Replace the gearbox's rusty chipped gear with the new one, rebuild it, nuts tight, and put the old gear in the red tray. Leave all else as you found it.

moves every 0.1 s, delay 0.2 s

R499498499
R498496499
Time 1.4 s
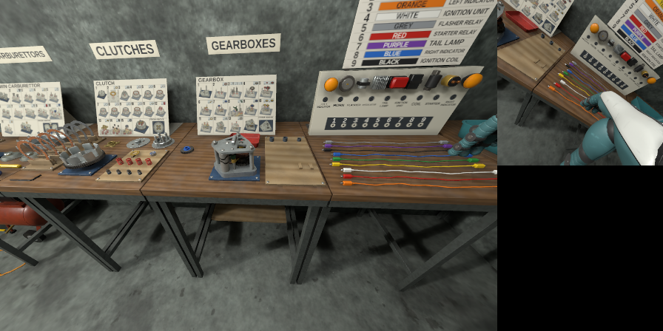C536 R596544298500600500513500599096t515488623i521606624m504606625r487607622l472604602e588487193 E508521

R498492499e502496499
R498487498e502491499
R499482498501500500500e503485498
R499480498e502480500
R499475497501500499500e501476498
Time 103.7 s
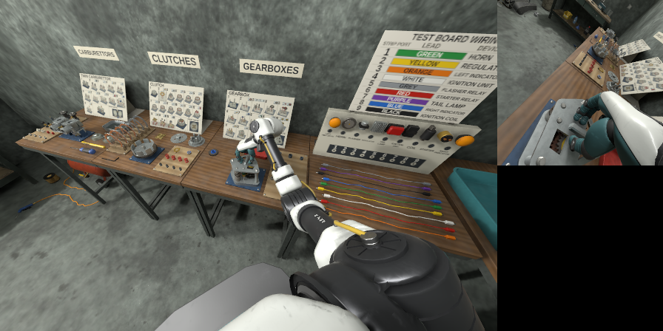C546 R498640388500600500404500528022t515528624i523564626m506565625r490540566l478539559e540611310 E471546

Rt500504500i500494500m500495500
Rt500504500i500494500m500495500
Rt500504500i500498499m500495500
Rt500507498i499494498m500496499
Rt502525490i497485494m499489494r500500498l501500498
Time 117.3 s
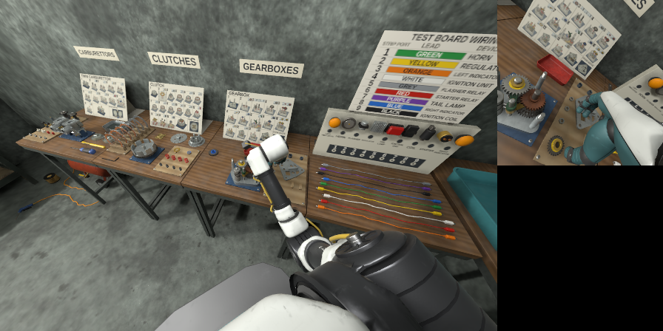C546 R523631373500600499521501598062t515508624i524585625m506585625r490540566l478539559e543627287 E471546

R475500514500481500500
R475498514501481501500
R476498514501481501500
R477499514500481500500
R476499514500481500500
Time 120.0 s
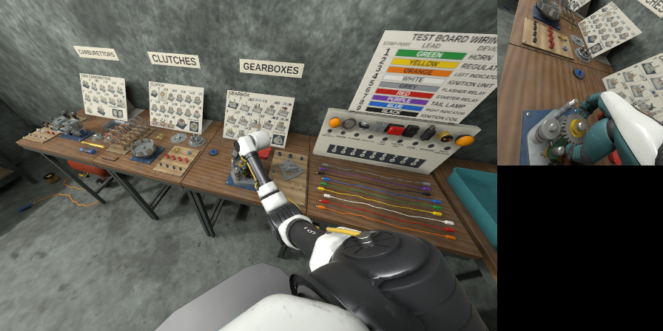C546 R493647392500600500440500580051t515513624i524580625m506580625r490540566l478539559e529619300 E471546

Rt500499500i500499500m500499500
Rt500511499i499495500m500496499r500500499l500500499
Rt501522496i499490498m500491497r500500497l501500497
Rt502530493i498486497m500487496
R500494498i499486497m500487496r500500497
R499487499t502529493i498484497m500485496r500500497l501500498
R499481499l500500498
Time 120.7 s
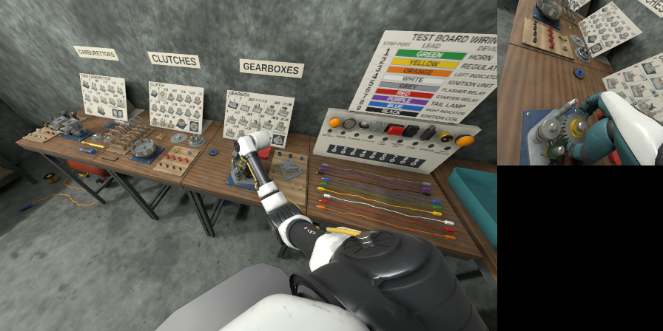C546 R493647392500600499440501580045t515517624i524578625m506576625r491540563l479539557e530619300 E471546

R499478499r499500497l500500498
R500476498t503529493r499500497l500500498
R500474499
R502475497501502500500i499484497r500501498l500501498
R507479494500505500500
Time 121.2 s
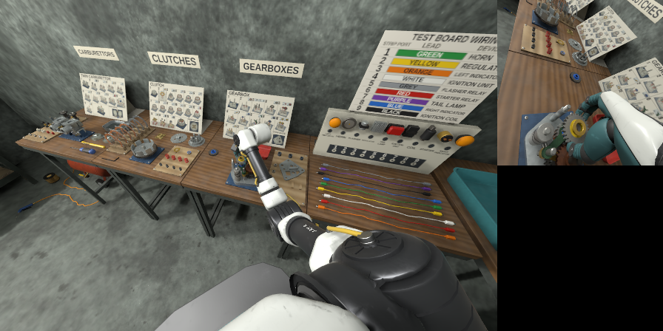C546 R493637392500600500440500580045t515516624i523577625m506576625r490540559l479539554e529617303 E471546

R513486490500509500500
R520492487500514500500r500501499l500501499
R524497483500517500500
R526498482500518500500
R527498482500519500500r500501499l500501499
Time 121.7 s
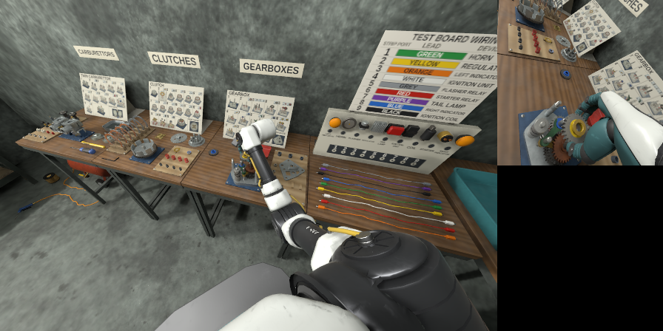C546 R501631387500600500456500590045t515516624i524577625m506576625r490541557l478541552e534620299 E471546

R527498482500520500500
R527498482499519500500
R527498482499519499500
R527498482500519499500
R526498482500519499500
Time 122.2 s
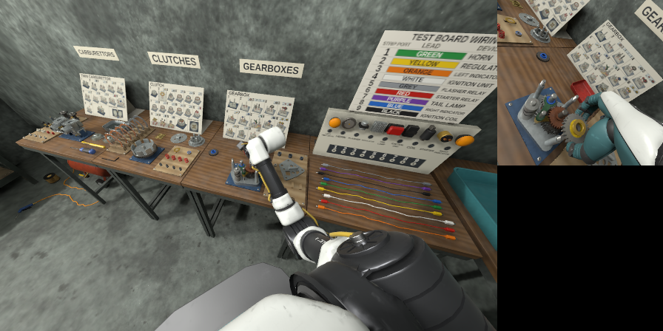C546 R515631379499600500489500599045t515516624i524577625m506576625r490542556l478542551e543625291 E471546

R527498482500519500500
R527498482500519500500
R528502482500518500500
R529508482499518499500
R529520484499514499500
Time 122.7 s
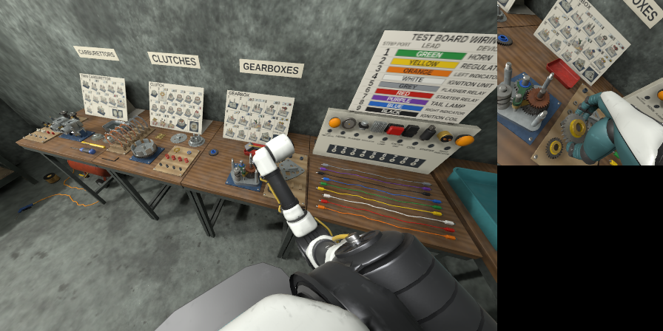C546 R530632370499600501524500597045t515516624i524577625m506576625r490542556l478542551e553627284 E471546

R525534488
R522544491500502500500
R520546493
R516542495
R510537496
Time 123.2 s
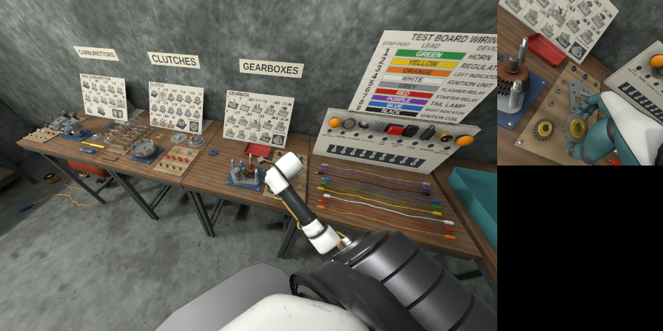C546 R544653364500600500536500593045t515516624i524577625m506576625r490542556l478542551e569626273 E471546

R505531497
R501524498
R499513500
R499505500
hold
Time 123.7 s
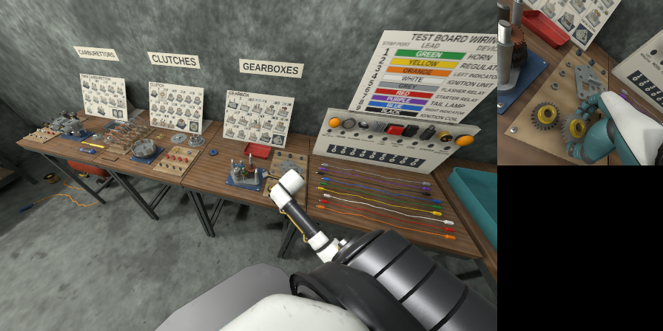C546 R546666363500600500536500593045t515516624i524577625m506576625r490542556l478542551e569628267 E471546

hold
Rt501515497i499492499m500493498
R499498499t499500500i500499500m500499500
Rt500498500i500502500m500502500
R499497499t500497500i500504500m500504500
Rt500491500i500511500m500511500r500499502l500499501
R499495500t500490500m500511500r500497503l501498505
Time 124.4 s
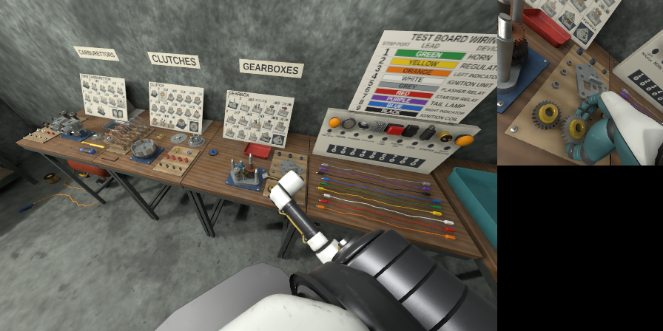C546 R546666363500600500536500593049t515513625i524578625m506577625r490542556l478542551e569628266 E471546

R498488500t500494500i499506500m500507500r500499506l500499503
R496478501t500499500r500499504l501498506
R493471502r500500503
R489465503t500501500r500500502
R484458504t500501500r500500502l500500502
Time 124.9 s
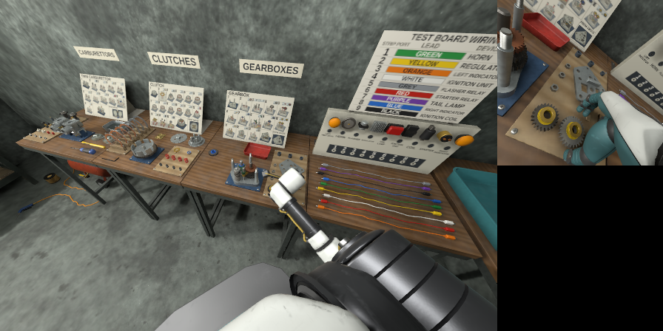C546 R545658364500600500536500593067t515505625i524588625m506587625r490540562l479539557e570627269 E471546

R480453505r500500502
R475452509r500500502
R471457513500501499500r500500502
R464470520500502499500
R459483526500503500500
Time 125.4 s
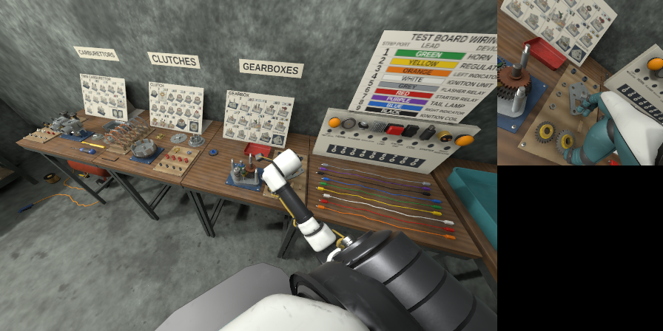C546 R536638367500600500536500593067t515506625i523588625m506587625r490540565l478539559e554628282 E471546

R455492530500503500500
R456497531500503500500
R459499529500503500500
R464501526500504500500
R473509519
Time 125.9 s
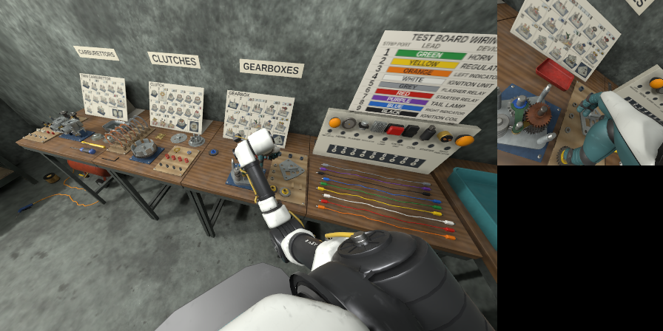C546 R513632383500600499541501591067t515506625i523588625m506587625r490540566l478539559e524622294 E471546

R483517510501501500500
R492522503
R498523500
R500524499
R500523498
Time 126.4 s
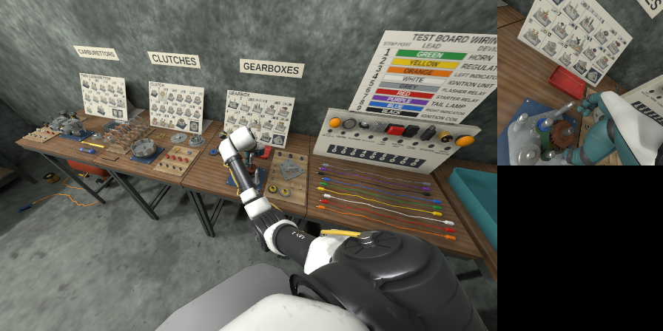C546 R505641389500600499544500590067t515506625i523588625m506587625r490540566l478539559e518620295 E471546

R500521498
R499517499
R500510499
hold
R500498498
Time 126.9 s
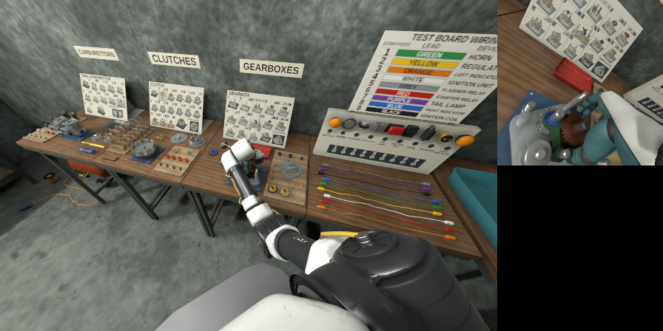C546 R505651389500600499544500590067t515506625i523588625m506587625r490540566l478539559e519622292 E471546

hold
hold
Rt500504500i500495500m500495500
hold
Rt500504500i500495500m500495500
Rt500504500i500495500m500495500
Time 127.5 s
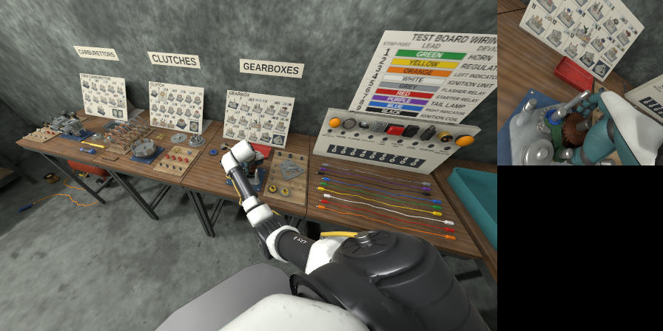C546 R505652389500600500544500590063t515508625i523585625m506585625r490540566l478539559e519622292 E471546

Rt500504500i500495500m500495500
Rt500504500i500495500m500495500
Rt500499500i501500500m500499500
Rt500510499i500495500m500495499r500500499l501500499
Rt501522497i499490499m500491498r500500497l501500497
Rt502530494i498486498m500486496
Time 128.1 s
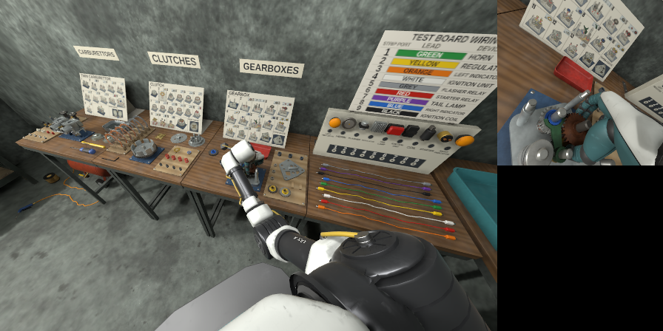C546 R505652389500600500544500590054t515511625i524580625m506580626r490540566l478539559e519622292 E471546

R499494499t502528494r500500497
R500487499t502529493i498483497m500484496r500500497l500500498
R500481499l500500498
R500479499r500500497l500501498
R499479499r500500497l501501498
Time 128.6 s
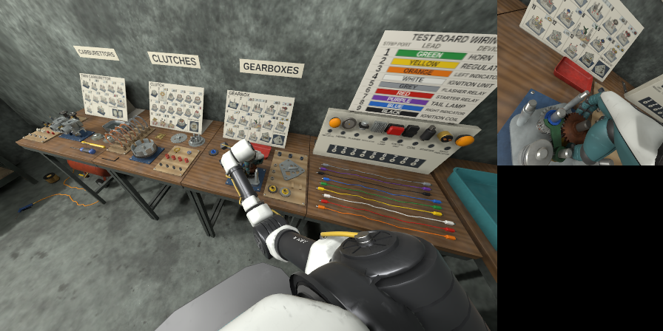C546 R505648388500600500544500590049t515514624i524579626m506578625r491540561l479539555e519621293 E471546

R499478499
R499478499r500501498l500501498
R500477498
R504477499
R511477500r499501499l500501499
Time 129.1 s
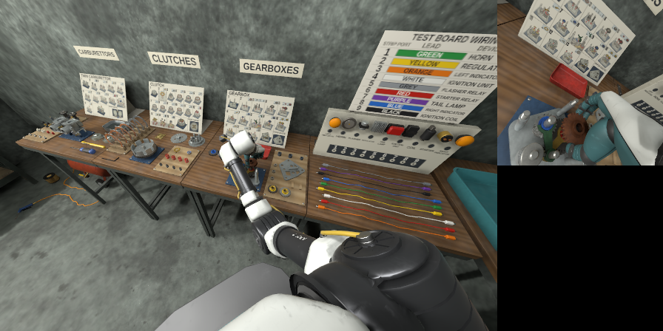C546 R505639389500600500544500590049t515514624i524578626m506578625r491540558l479541553e517619295 E471546

R522481503500499500500
R534489505500498500500
R545496506500497500500r500501499l500500499
R550497507500496500500
R553497508500496500500
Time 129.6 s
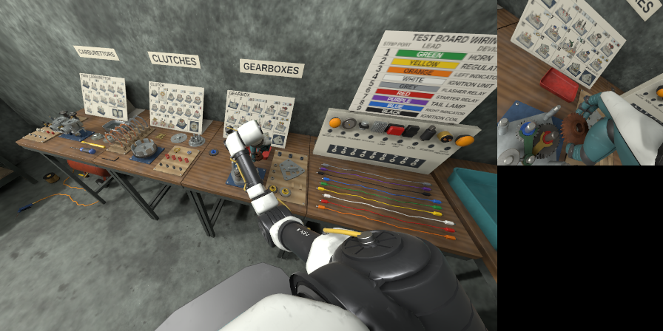C546 R516632390500600500542500591049t515514624i524578626m506578625r490541557l478542551e529619300 E471546

R552497508501496500500
R552497508501497500500
R552497507500497500500
R549497507500497500500
R543497506500497500500
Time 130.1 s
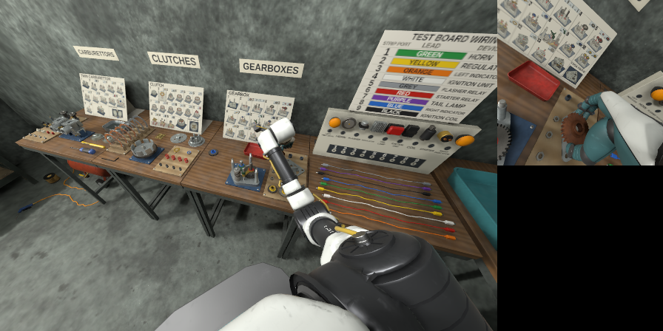C546 R543632395500600500536500593049t515514624i524578626m506578625r490542556l478542551e558615301 E471546

R532499504
R519504502501499500500
R508506500
hold
hold
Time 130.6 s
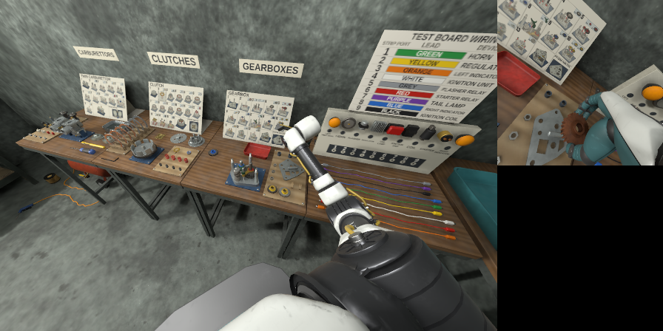C546 R560634398500600500532500595049t515514624i524578626m506578625r490542556l478542551e573609300 E471546

hold
B503499503
B511496511
B521492522
B531488532
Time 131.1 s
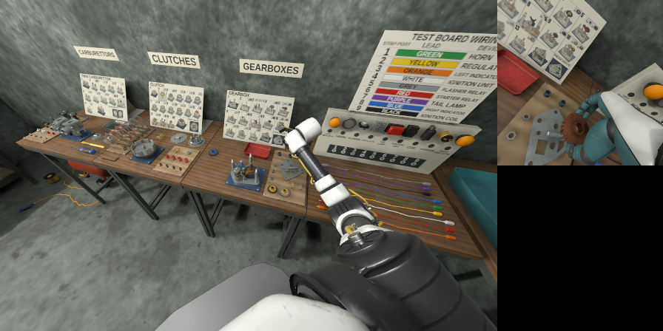C546 R560634399500600500532500595049t515514624i524578626m506578625r490542556l478542551e572609302 E471546

B537486538
B541485542
B539485541
B535487536
B528490529
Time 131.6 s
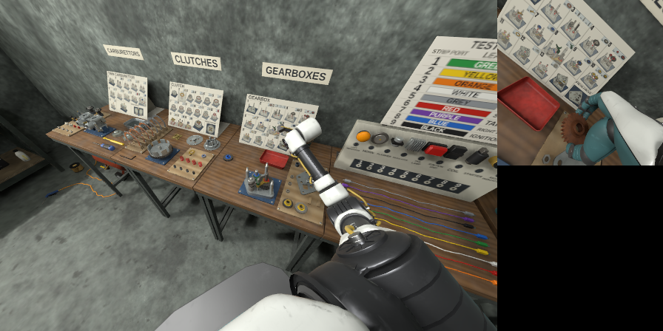C547 R560635398500600500532500595049t515514624i524578626m506578625r490542556l478542551e573609298 E471546

B518494519
hold
hold
R501496496
hold
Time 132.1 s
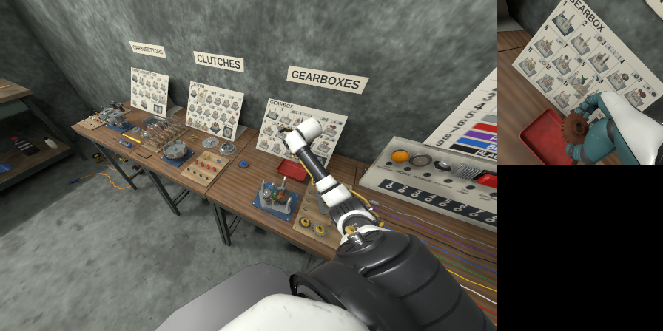C547 R561634396500600500532500595049t515514624i524578626m506578625r490542556l478542551e575609297 E471546

hold
hold
hold
hold
hold
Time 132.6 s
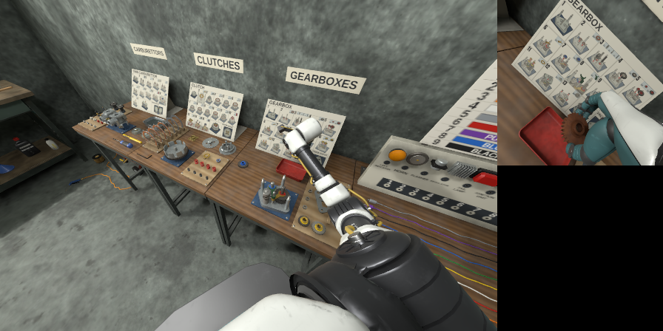C546 R560634398500600500532500595049t515514624i524578626m506578625r490542556l478542551e573609300 E471546

R500504497500497500500
R500512498500493500500
R500521498500489500500
R500526498501486500500t503530494r500501500
R500531497501485500500
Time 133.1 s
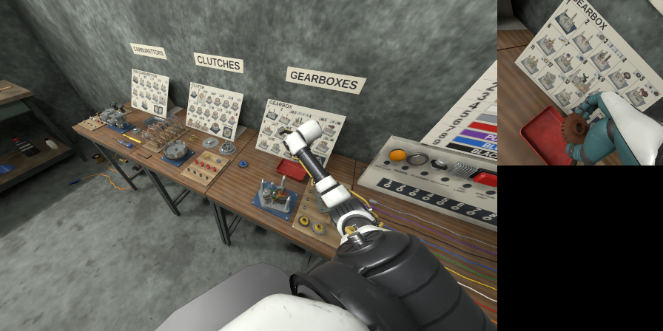C546 R560638398500600500526500597049t515514624i524578626m506578625r490542556l478542551e575610298 E471546

R500532497501485500500
R500532497500487500500
R499531498500489500500
R499527498
R499523498501498500500
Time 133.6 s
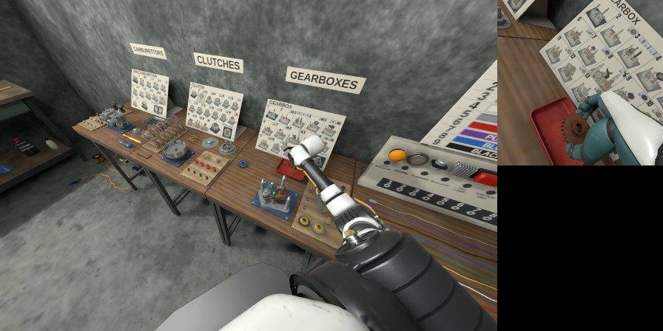C546 R560657397500600500499500600049t516514625i524578625m506578625r490543556l478542551e576613294 E471546

R500517499
R499514499
R499506499
hold
hold
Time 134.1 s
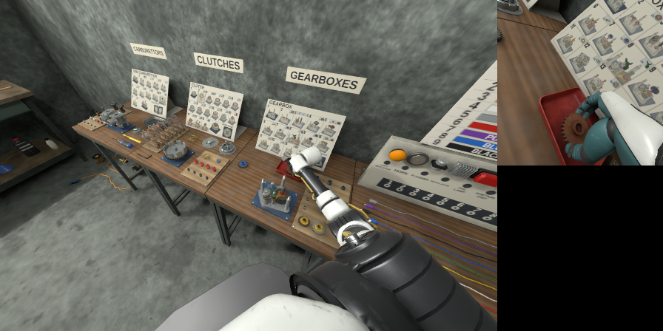C546 R560667397500600500497500600049t516514625i524578625m506578625r490543556l478542551e572615293 E471546

R500497499
hold
R500498499t501516498i499492499m500492498
R499497499t501500500i500499500m500499500
Rt500498500i500502500m500502500
R499496499t500497500i500505500m500505500
R499491499t499494500i500508500m500508500r500499502l500499501
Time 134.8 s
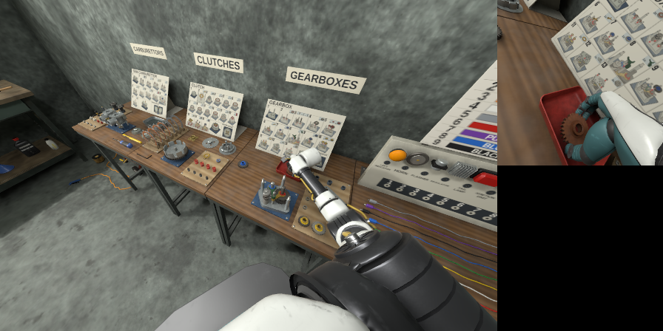C546 R561667397500600501497499600053t516511625i524579626m506579625r490543556l478542551e572615292 E471546

R500483499499500499500i500506500r500498504l501497503
R499478499t499498500i500503500m500503500r500499503l501498505
R498474499r500499506
R492477500t500502500i500499500l500500502
R481484503500501500500r500499505l500501503
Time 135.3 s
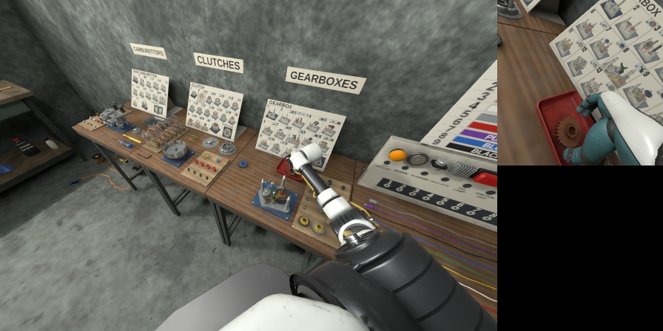C546 R560659397501600500497500600064t515507625i524586626m506586625r490541560l479539555e575613293 E471546

R468492507500502500500l500500503
R457497509500503500500
R450498510500504500500r500500501
R447498511500504500500l500500501
R447498511500504500500
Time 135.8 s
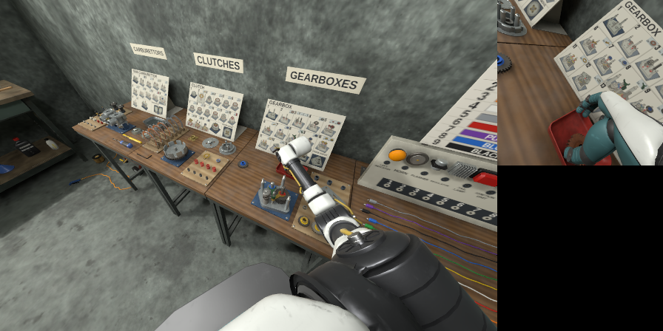C546 R543655401500600500502500600063t515508625i524585626m506586625r490540565l479539558e558617298 E471546

R447499511500504500500
R448499511501503500500
R448498511501503499500
R448498510500504500500
R448498510500504500500
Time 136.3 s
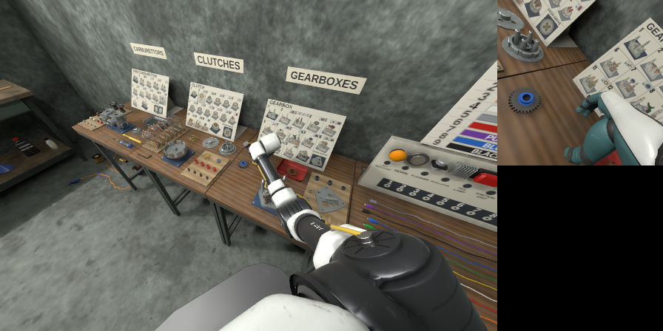C546 R517655408500600500508500600063t515508625i524585626m506586625r490540566l478539559e532615305 E471546

R452500509501503500500
R458502508501503500500
R472506505
R486511502
R496512499
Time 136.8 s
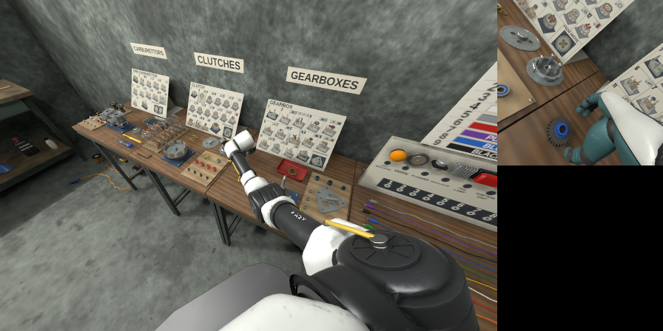C546 R494658413500600500514500599063t515508625i524585626m506586625r490540566l478539559e514604311 E471546

hold
hold
hold
hold
R501507498t500498500i500502500m500502500
R502516497500501500500
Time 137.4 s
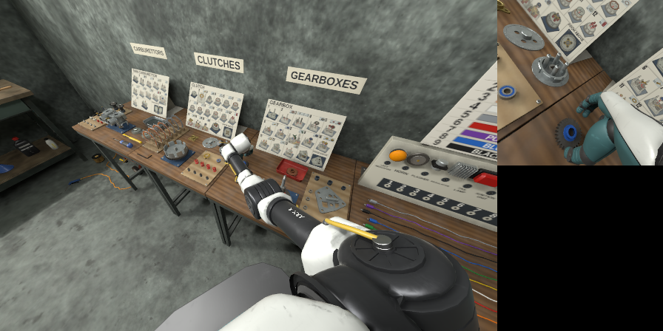C546 R493660413500600500514500599063t515508625i524585626m506586625r490540566l478539559e512603312 E471546

R502519497
R501515498
R500508498
R500502498
hold
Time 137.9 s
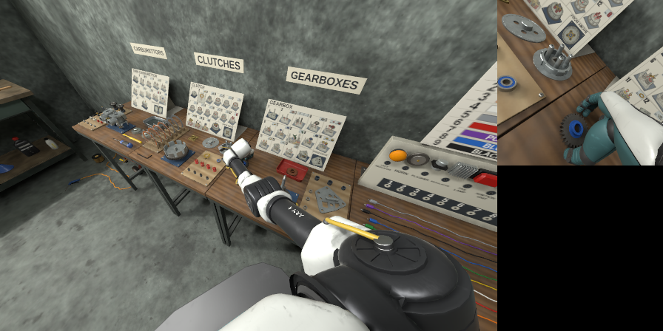C546 R494668413500600500515500599066t515506625i524587626m506587625r490540566l478539559e512601313 E471546

hold
Rt500503500i500496500m500495501
hold
Ri500496500m500495500
Rt500503500i500496500m500495500
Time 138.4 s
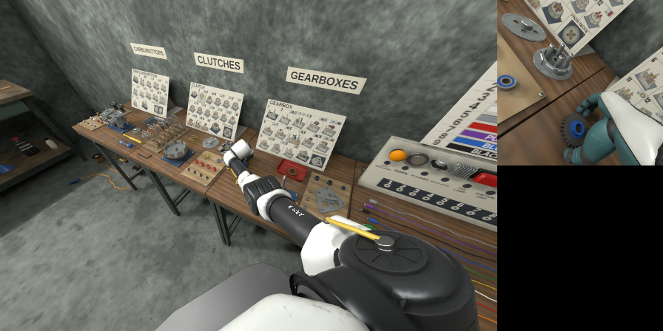C546 R494668413500600501515499599061t515508625i524584626m506585626r490540566l478539559e511600313 E471546

Rt500503500i500495500m500495500
Rt500503500i500495500m500495500
Rt500504500i500495500m500495500
Ri500495500m500495500
Rt500504500i500499500m500495500
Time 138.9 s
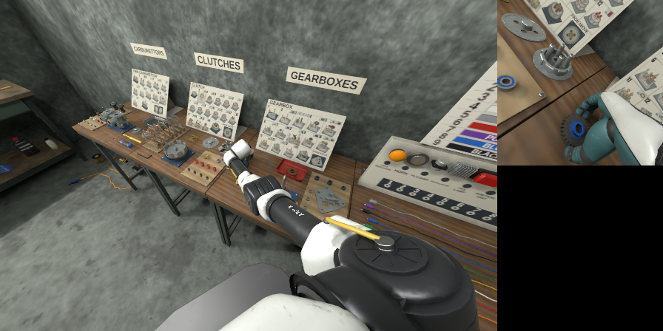C546 R494668413500600500515500599055t515509625i524579626m506580625r490540566l478539559e511600313 E471546

Rt500499500m500498500
Rt500510499i499494499m500496499r500500499
Rt501521497i499489498m500491497r500500497l501500498
R500500497t502531494i498485497m500487496
R500492498t502529495r500500497l501501497
R500483498t502530494i498483497m500485497r500500497
R500474498l500500498
R500469498i499483497r500500497l500500498
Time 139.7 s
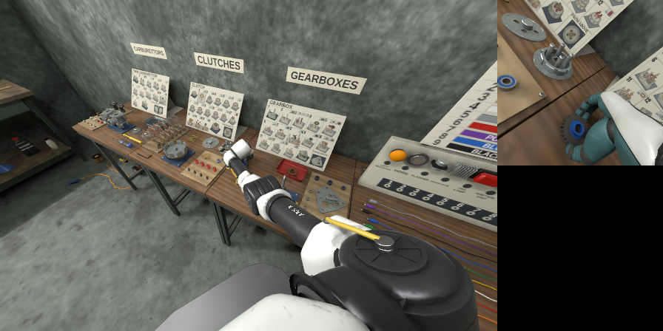C546 R494667413500600500515500599050t515512624i524577625m506577625r490540562l479540557e512602312 E471546

R500462498
R500456498r500500497l500501498
R500450498
R501447497500501500500i498484497r499501498l500501498
R507452487500505499500
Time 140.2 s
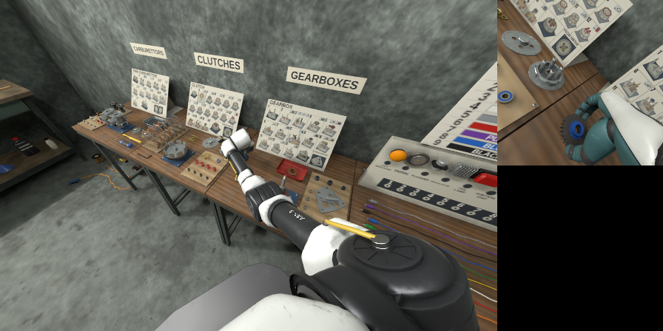C546 R494647412500600500515500599049t515512624i524576625m506576625r491540558l479541553e513604310 E471546

R514461474500509499500
R520478462500513500500r500501499l500501498
R524490457500515500500
R523497459499515500500
R519499466499513500500r500502499
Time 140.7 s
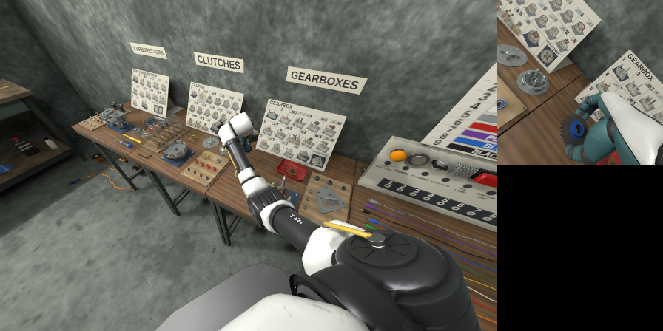C546 R502631399500600501531499595049t515512624i524576625m506576625r490542557l478542551e517613303 E471546

R512504477499509500500
R506508486499505499500
R502505494
hold
R500498499
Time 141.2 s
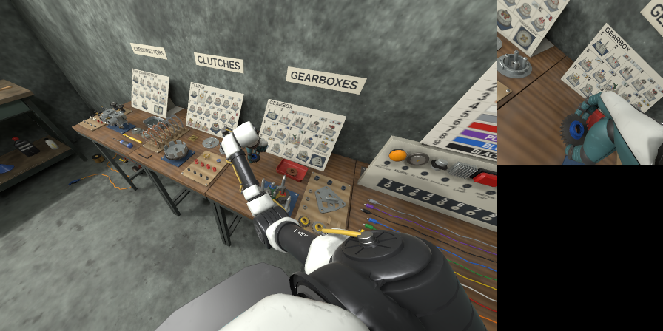C546 R508634389500600500544500590049t515512624i524576625m506576625r490543556l478542550e519619297 E471546

hold
hold
B496502496
B486507485
B473515471
B462521459
